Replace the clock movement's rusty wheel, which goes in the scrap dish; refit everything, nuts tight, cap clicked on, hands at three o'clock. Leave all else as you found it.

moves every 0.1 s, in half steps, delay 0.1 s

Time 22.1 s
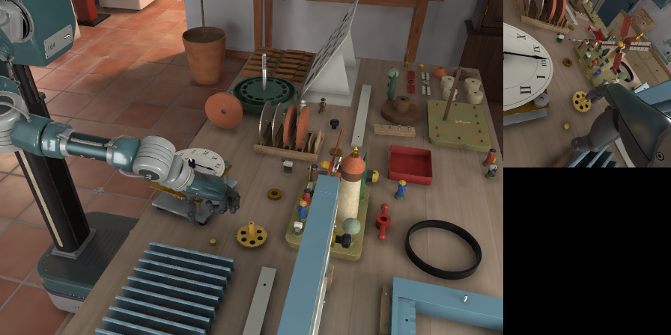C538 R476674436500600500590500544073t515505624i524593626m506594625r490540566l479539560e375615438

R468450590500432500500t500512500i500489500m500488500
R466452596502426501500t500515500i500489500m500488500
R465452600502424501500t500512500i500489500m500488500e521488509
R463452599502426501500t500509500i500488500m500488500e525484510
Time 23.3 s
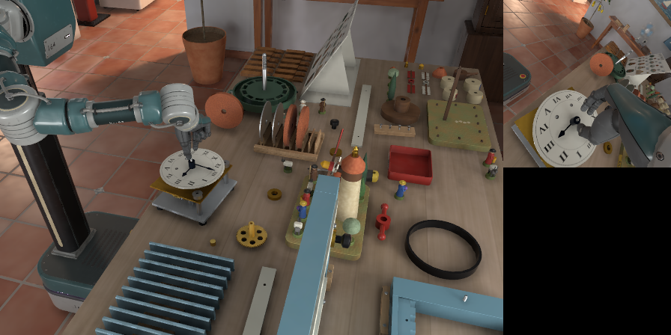C538 R462663475500600501508499600021t515530624i524565625m506566625r490540566l479539559e383615442

hold
Rm500501500
R499500502r500500499
R500512503
R499526504498498499500t500504500i500498500m500498500
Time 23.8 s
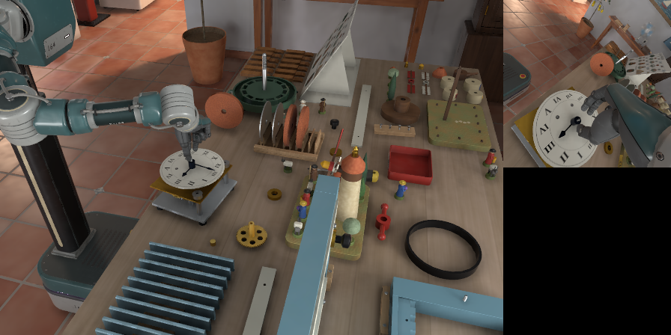C538 R462663475500600501508499600025t515527625i523567625m506567625r490540566l479539560e383615442

R499532504t500506500i500496500m500496500
R499530504i500495500
R497518503t500505500i500495500m500496500
Rt500505500i500495500m500496500
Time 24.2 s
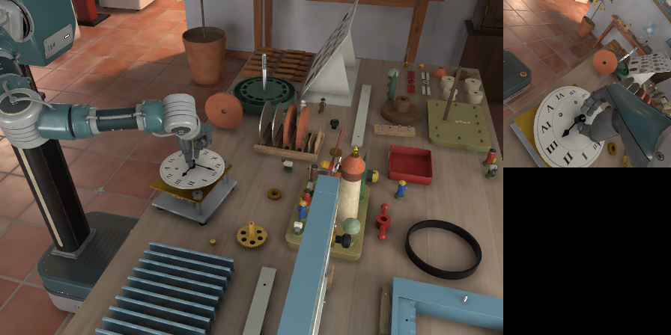C538 R462670475500600500507500600016t515532625i523563625m506563625r490540566l479539560e383618443

Rt500500499i500495500m500496500
Ri501500500m500496501
Rm500496500
Ri500501500m500495500
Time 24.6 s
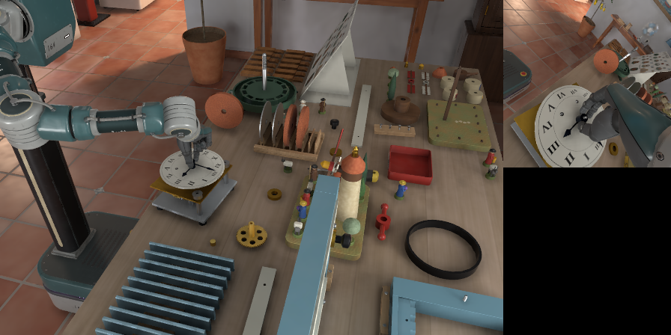C538 R462670475501600500507500600013t515532624i524560626m506559626r490540566l479539560e383618443

Rt500501500i499498499m500499499
Rt500506499i499496499m500498499r500501498l500500498
Rt500505499m500499499r500500497
Rr500500497l501500497
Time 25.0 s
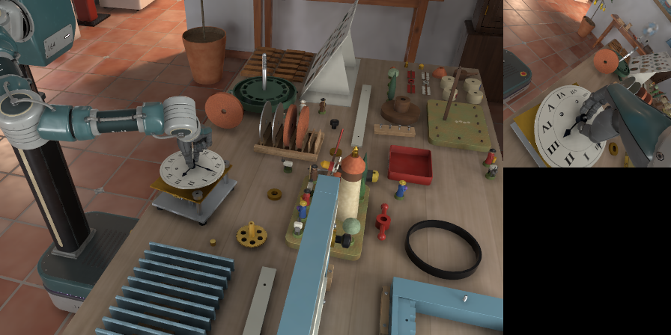C538 R462670475501600500507500600011t515533624i524560625m506557625r490540564l478539558e383618443

Rt500505499m500498499r500500497
Rt500506498i500497499r500500497l501501498
Rm500497498r500500497l500500498
R497496503t500507498i499496499m500496498l500500498
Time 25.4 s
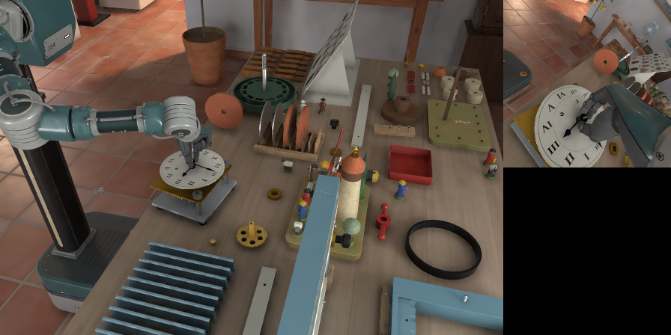C538 R462670475501600500507500600010t515533624i524559625m506557625r490540561l479540556e383618443

R497482503r500501498l500500498
R499464502i499496499r500501498l500501498e501480496
R497448500500502500500t501507498
R493440496500508500500r500501498l500501498
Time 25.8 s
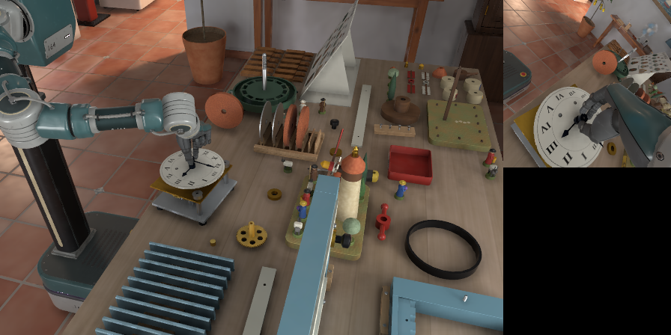C538 R462665475501600500507500600010t515533624i524559625m506557625r490541558l479540553e383614442

R475458480500524500500
R456484462500544500500t501508498i499495499
R441508446500560500500r499501499l500501499
R434518441500568500500i499495498
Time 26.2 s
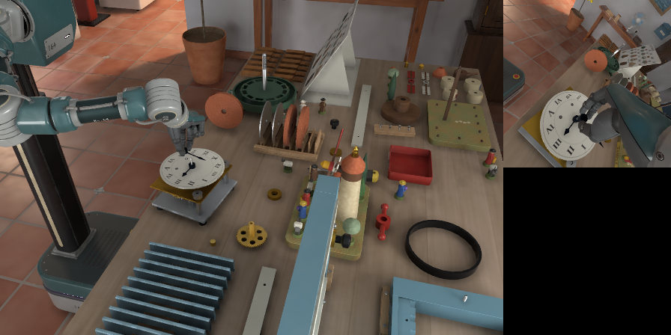C538 R456658469500600500530500595010t515533624i524559626m506557625r490542557l478541552e367612434

R433524440500570500500t501509498r499501499e379478465
R433528440500570500500e381470475
R436542442500568500500
R442560448500562500500
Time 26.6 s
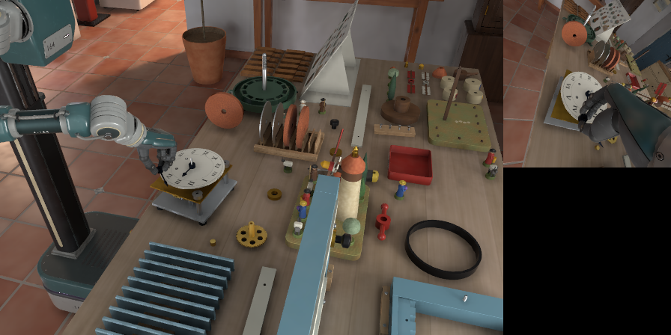C538 R441664455500600500574500567009t515534624i524559625m506557625r489543556l478542551e342607428

R458580463500542500500
R477594481500522500500
R489598494499510502500
R497590500
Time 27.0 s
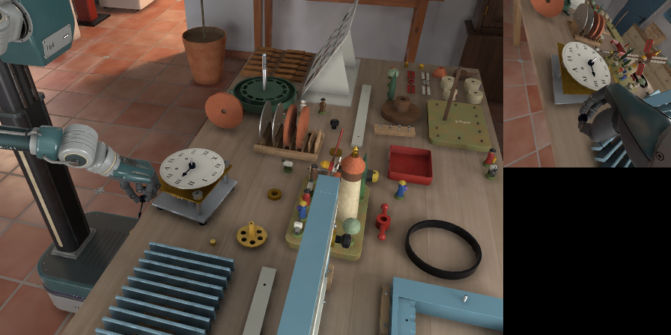C538 R434683448500600500590500544009t515534624i524559625m506557625r489543556l478542551e336608428

R497570503
R497550503
R499536502
R497526503t501507498i499496499m500497499
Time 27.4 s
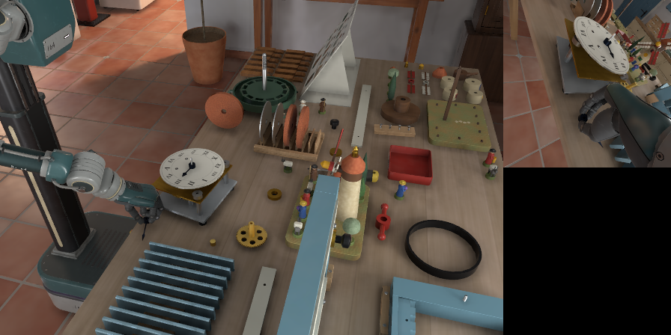C538 R434698448500600500590500544009t515534624i524559625m506557625r489543556l478542551e340613429

R499512502498500499500t500502500i500499500m500499500
R499502504t500499500i500501500m500501500
R499500504t500499500i500501500m500501500
Rt500498500i500502500m500502500
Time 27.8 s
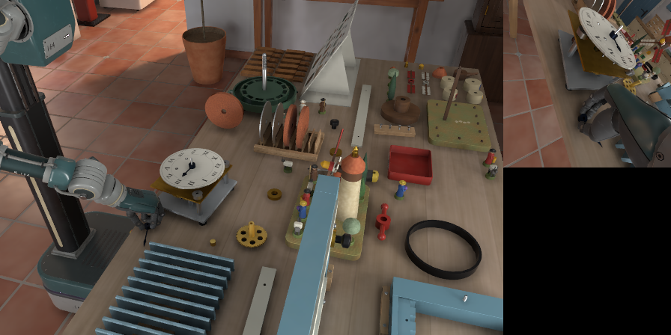C538 R434700448500600500590500544012t515532624i524560625m506558625r489543556l478542551e340614429

Rt500498500i500503500m500503500
Rt500494500i500506500m500508500r500499501l500499501
Rt500493500i500508500m500508500r501497503l500500503
Rt500493500i500507500r500498506l500499504
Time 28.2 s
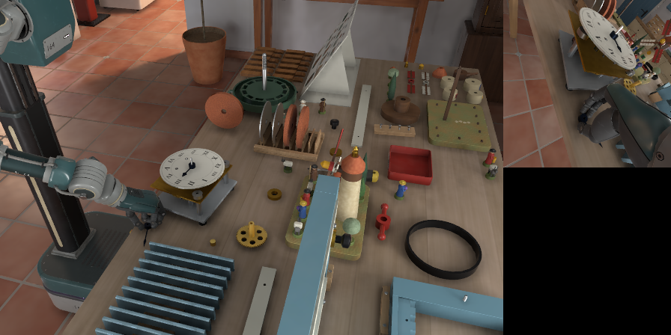C538 R434700448500600500590500544020t515529624i524564625m506564625r490542557l478541552e340614429

Rt500495500i500505500m500502500l501497504
Rt500499500r500500503l501498504
Rt500502500r500500502l501499503
Rt500503500r500500504l501500503
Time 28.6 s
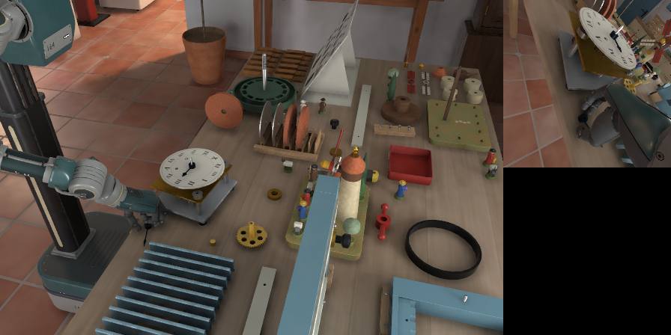C538 R434700448500600500590500544030t515524624i524570625m506567625r490540563l478539557e340614429

Rt500504500i499500500m500499500
Rt501507499i499497500m500497499r500501500l501500500
R500496503t501510497i500495499m500495498r500500497l501500497
R500480503t501509498i500495499r500500497
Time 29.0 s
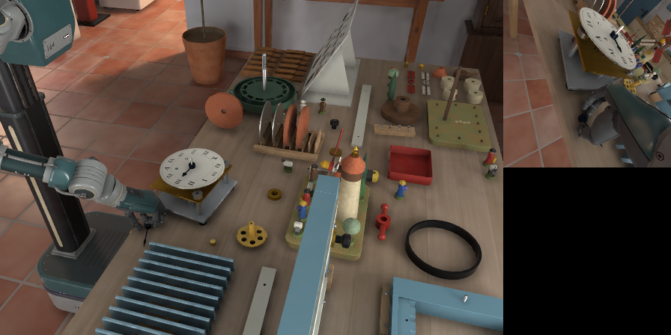C538 R434700448500600500590500544023t515529624i523568625m506565625r490540565l479539559e340614429

R499460504t499495501i501500500m500503501r500500502l500500502
R497446503t499492502r500500502l500500502
R499460502i500502501r500500502
R500484503r500500501l500500501
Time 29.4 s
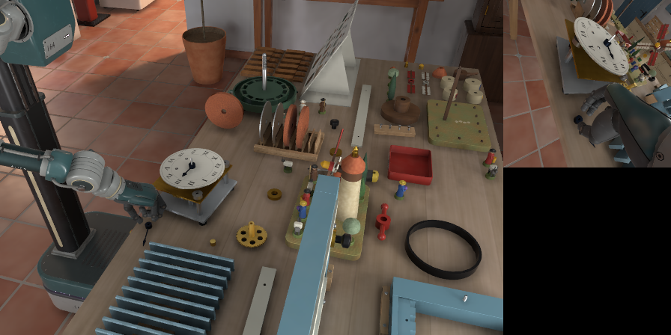C538 R434692448500600499590500544024t515528624i524567625m506567625r490540565l479539559e338611429

hold
hold
R497494503
R497486503
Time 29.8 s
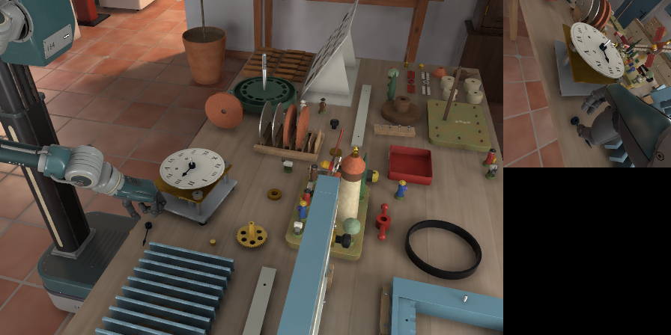C538 R434691448500600500590500544026t515526624i523567625m506567625r490540566l479539560e337611429

R500482503
R502480504
R503466505500502500500
R507446511500504500500
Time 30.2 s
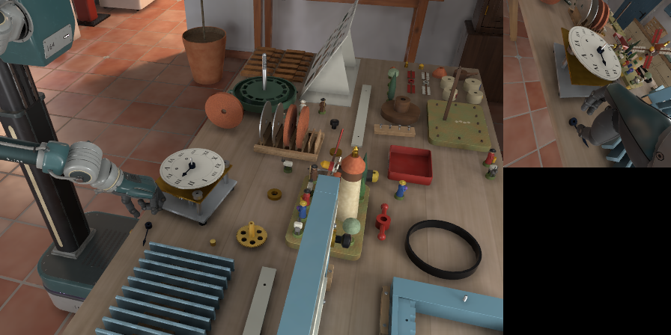C538 R434686448500600499590500543026t515526624i523567625m506567625r490540566l479539560e337609428

R513434516500508500500
R518432522500510500500
R529432534500516500500
R543432548500524500500
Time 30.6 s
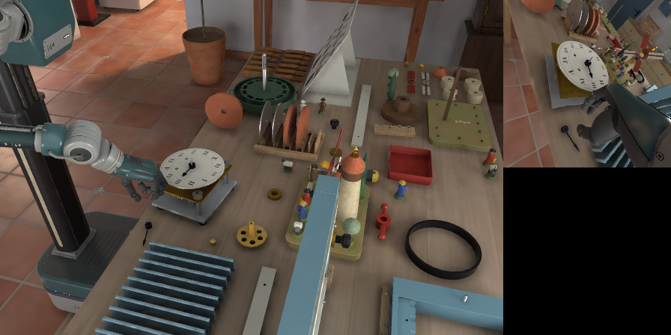C538 R438672452500600499593500536026t515526624i523567625m506567625r490540566l479539560e337607428

R560436562500532500500
R573442575500538500500
R576450580500540500500
R573454578501540498500e600514523
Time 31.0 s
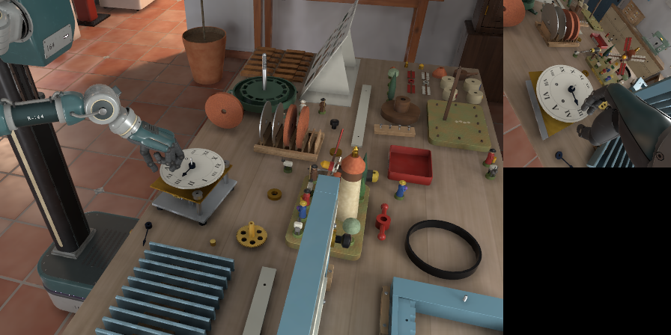C538 R453659467500600499599500510026t515526624i523567625m506567625r490540566l479539560e354611430

R554480560501532498500e582508523
R531516538500520500500e550514518
R512534517500510500500e520522511
R502532507e502518504
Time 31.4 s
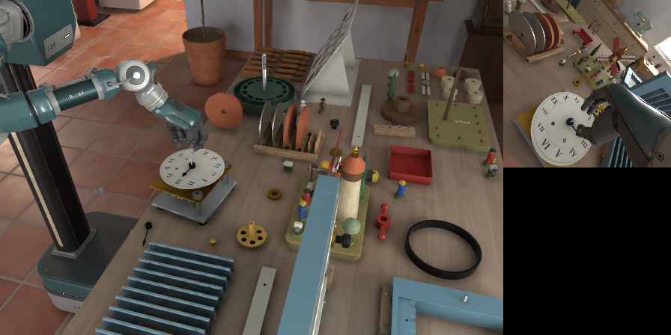C538 R462659476500600500600500494026t515526624i523567625m506567625r490540566l479539560e366614434

R497520503e499508502
hold
hold
R499510502
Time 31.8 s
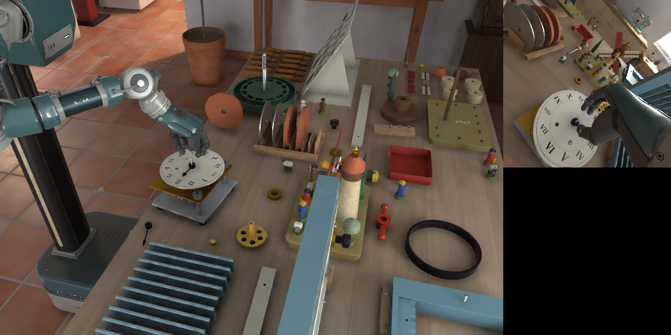C538 R462663476500600500600500493026t515526624i523567625m506567625r490540566l479539560e366615434

R498520499
R498530499
R497536500t500503500i500497500m500497500
R497532503t500505500i500495500m500495500
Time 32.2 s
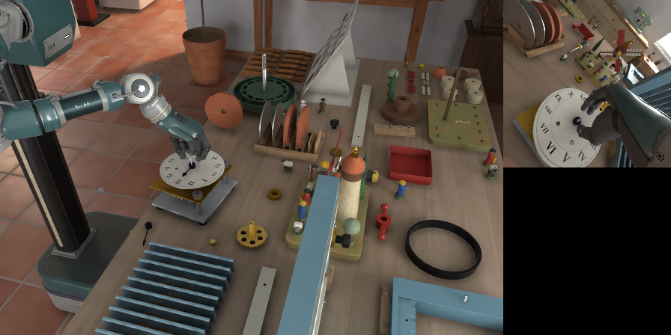C538 R462668475500600500600500493026t515526624i523567625m506567625r490540566l479539560e365617434

R497524503t500505500i500495500m500495500
Rt500504500i500495500m500495500
R499502502t500504500i500495500m500495500
Rt500504500i500495500m500495500
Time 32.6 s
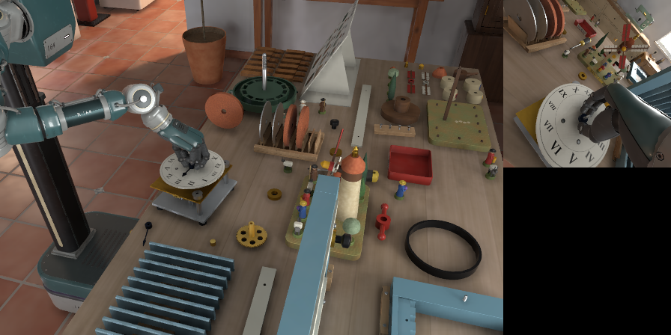C538 R462672475500600500600500493014t515532624i523561626m506561625r490540566l479539560e365619435

Rt500499500i500494500m500495500
Rt500503499i500498499m500499499
Rt501508497i499498498m500498498r500500499l500500498
R497498503t501513496i499497498m500497498r500500497l501500497
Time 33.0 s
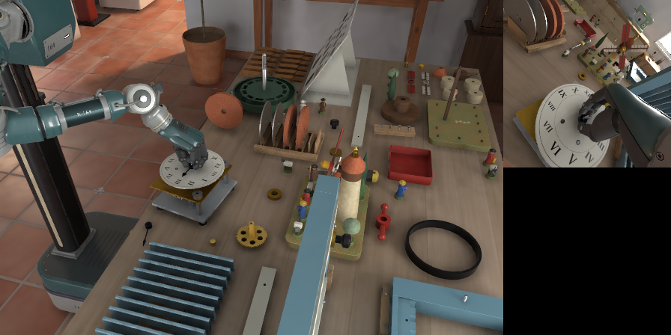C538 R462672475500600500600500493011t515532624i524558625m506558625r490540566l479539559e365619435

R497482503t501511497
R500462503t501509498i499495499r500500497l501501497
R500444503m499495498r500500497
R503438500500496500500l500500498
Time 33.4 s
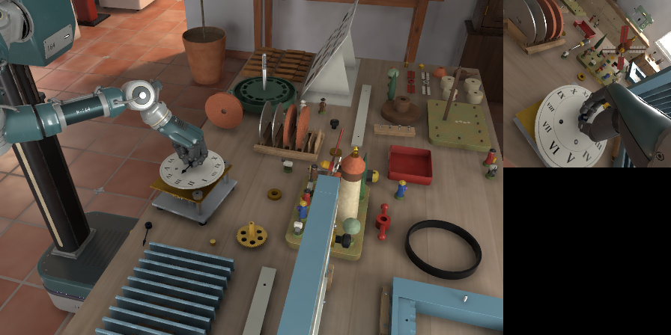C538 R462667475500600500600500493010t515534624i524559625m507558625r490540562l479540556e365616434

R515452481500484500500i499495498r500500497l500500498
R529478459500472500500
R541510438500458500500t500509497m500496498r500501497l500501498
R550534427500450500500
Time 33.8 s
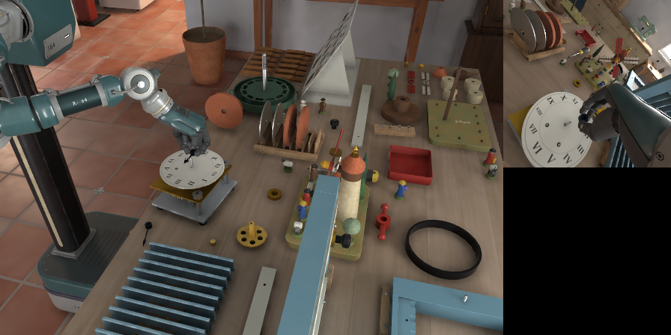C538 R466660469500600500600500508009t515534624i524559625m506558625r490540559l479540554e366614434

R551546425498446499500
R551548425498446499500r500501499l500501499
R544560433498452499500
R535578448498462499500
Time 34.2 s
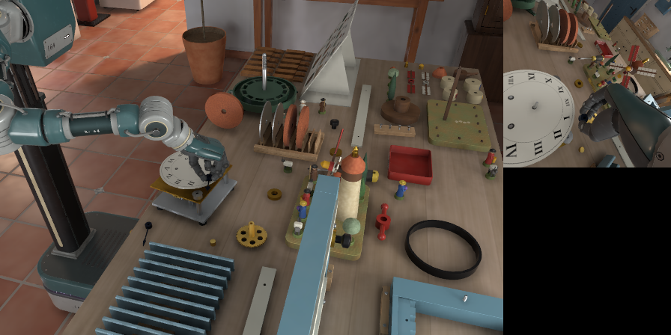C538 R479672451499600500587500549009t515534624i524559625m506558625r490541557l478541552e378619440

R519592467498474499500r499501499l500501499
R507596485
R497586497e526532532
R494564501498500499500e518522525
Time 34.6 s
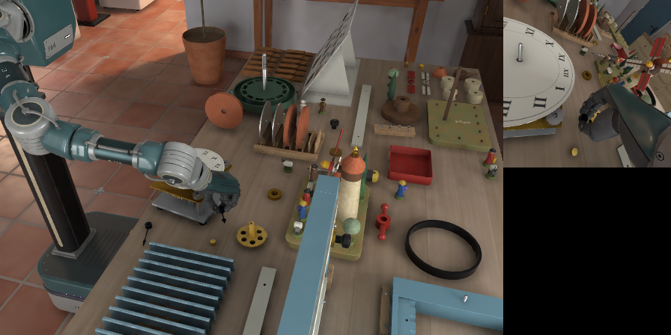C538 R482692446499600500581500559009t515534624i524559625m506558625r490542556l478542551e387627449

R497542500e516516521
R497532503
R497520503t500504499i500497499m500498499
R497508503t500501500i500499500m500499500
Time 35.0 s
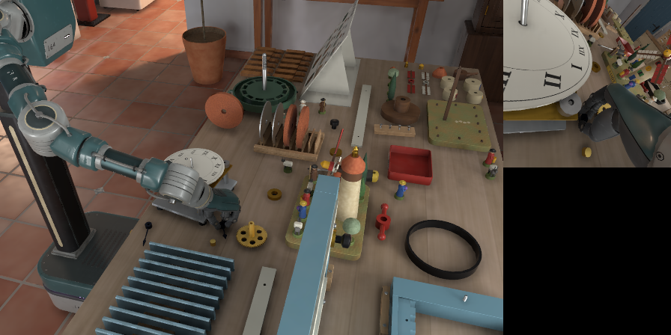C538 R482700446500600500581500559009t515534624i524559625m506558625r490542556l478542551e389630452

Rt500499500i500501500m500501500
Rt500498500i500502500m500502500
Rt500498500i500503500m500503500
Rt500497500i500504500m500503500
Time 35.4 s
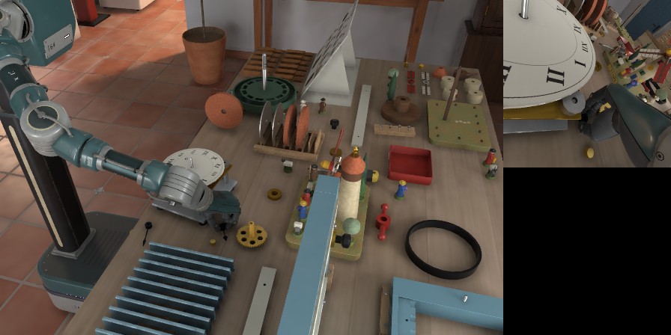C538 R482700446500600500581500559012t515533624i524560625m506560625r490542556l478542551e389630452

Rt500492500i500508500m500508500r500500503l501498502
Rt500491500i500509500m500509500r500499504l500499503
Rt500491500i500508500m500506500r501497505l501498505
Rt500494501m501503501r500499505l500499503
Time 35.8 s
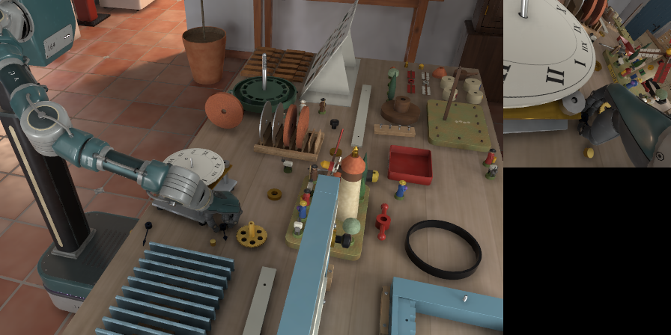C538 R482700446500600500581500559028t515525624i524568625m506568625r490541560l478541554e389630452

Rt500498501i500502501r500500506l501499505
Rt500503500m501500500
Rt501508499i500497500m500498499r500501500l501500501
Rt501511498i499495499m499495498r500500497l500500497
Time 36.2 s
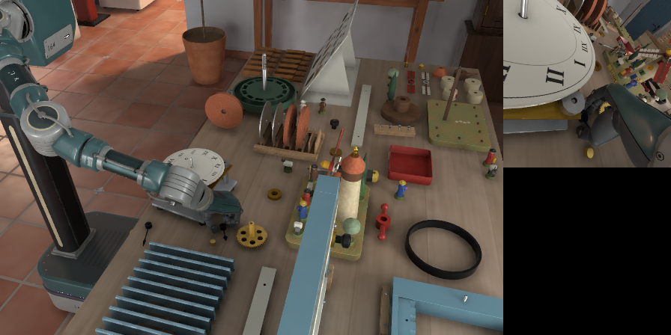C538 R482700446500600500581500559027t515527624i524570626m507568625r490541565l479540559e389630452

Rt501509498r500500497l501500497
R496490502t500506499i499495499r500500497l501500498
R496472502t499493502i501500501m500503502r500500502l500499503
R499450502r500500502l500500504
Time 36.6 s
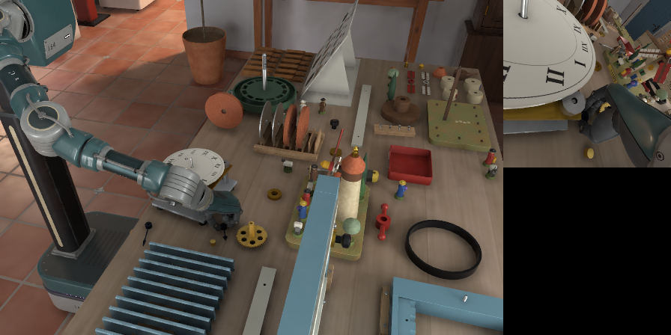C538 R482699446500600500581500559014t516535622i523565624m506564624r490541562l479540556e388629451

R497434503l500500503
R497428503r500500502
R497426503
R495430503505508504500t500506500i500493500m500495500
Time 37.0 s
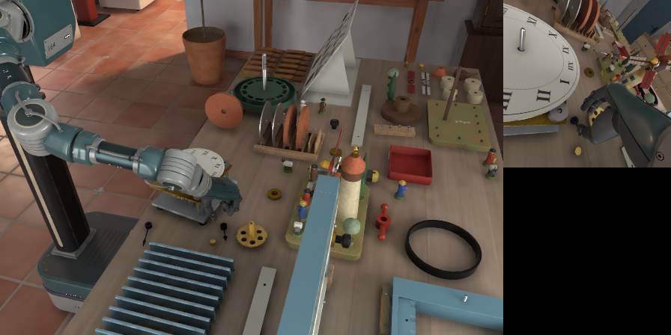C538 R482685446500600500581500559026t515527625i524567626m506567626r490540565l479539559e385623446

R486434501510520510500
R477452499514536517500t500503500i499497500m500497500e482470478
R468474497519550524500t501505499i499497499m500497499r500500499
R461490497523558529500t500501500i500499500m500498500r500499500
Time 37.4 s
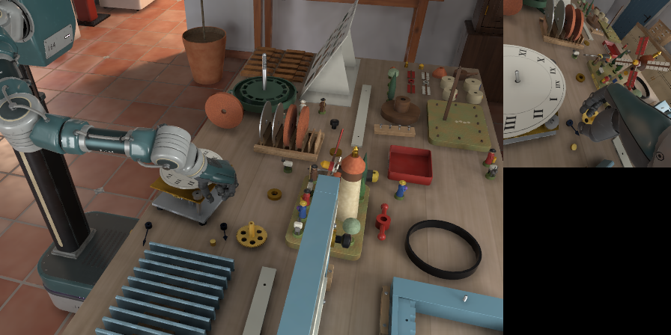C538 R478674446492599509591504542015t515532625i524562626m506563626r490540566l479539559e380617441

R460496498526562532500r500500501
R462498500527564530500r500500501
R462498500527566530500
R460496501526566532500
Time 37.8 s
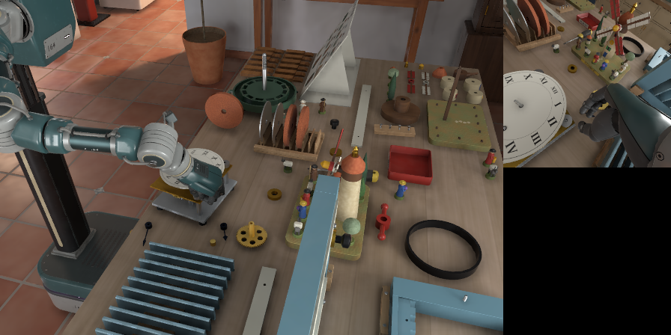C538 R470673446480592535598522500013t515533625i524561626m506561626r490540566l479539559e373616437

R462494502526564532500
R463494501526564532500e475486487
R463494501526564532500
R465492502527564530500
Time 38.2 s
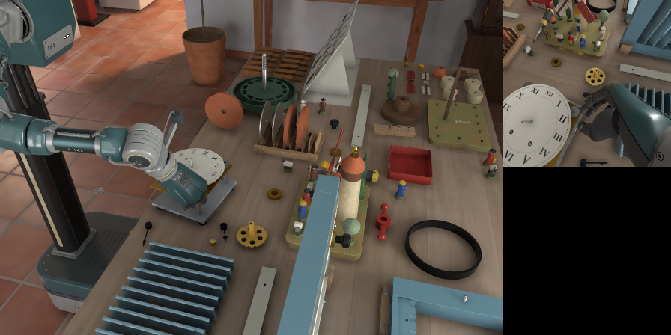C538 R462671446483577561580547462013t515533625i524561626m506561626r490540566l479539559e366613434

R465494505527564530500
R466494503526564532500
R466492503526564532500
R469492503526564532500
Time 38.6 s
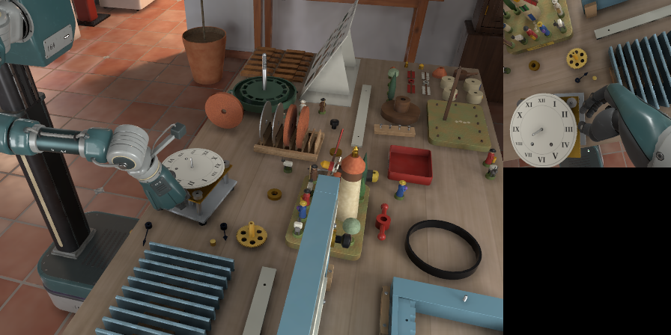C538 R454669447505559580537574443013t515533625i524561626m506561626r490540566l479539559e359612431

R470492502526564532500
R472492503526562529500e475488493
R475492503524556527500
R479492501518544522500
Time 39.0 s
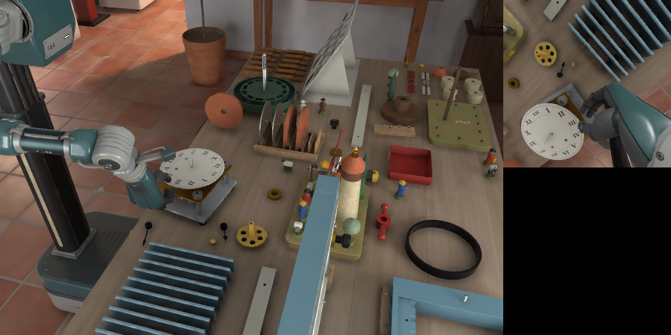C538 R450668447528549583498586450013t515533625i524561626m506561626r490540566l479539559e353610430

R485496503513530516500
R492496504508518509500
hold
R499498502
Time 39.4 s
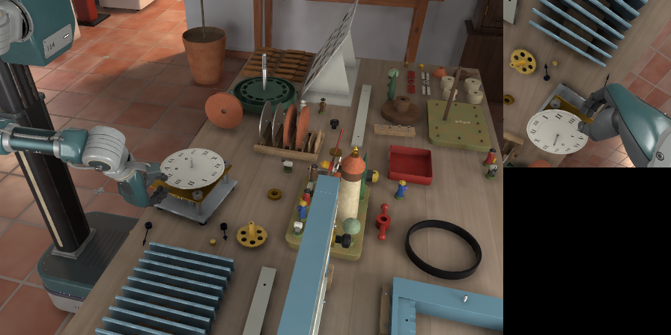C538 R448667447540545580480589460013t515533625i524561626m506561626r490540566l479539559e351609429

hold
hold
R499512507
R501526511
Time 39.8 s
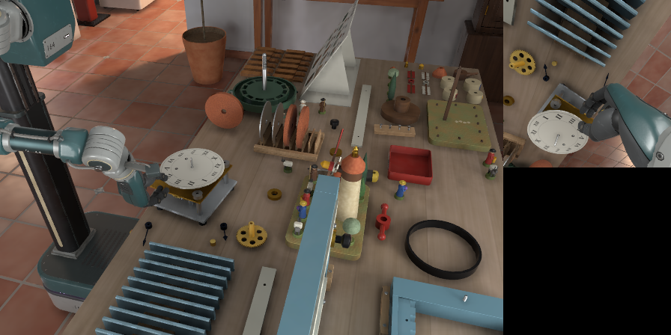C538 R448668447540545580480589460013t515533625i524560626m506561626r490540566l479539559e351610429

R503536518
R507536526
R512524533
R513512534498500499500t500503500i500496500m500497500
